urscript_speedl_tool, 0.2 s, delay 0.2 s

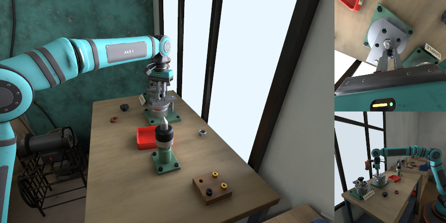R -34 337 771, 0 100 0, -90 0 44, 15. Camera 437, -1 49 87, 100 1 0

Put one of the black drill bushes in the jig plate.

speedl(in_tool([0.000, 0.000, -0.005, 0.00, -0.01, -0.05]), a=5)
rq_move(189)
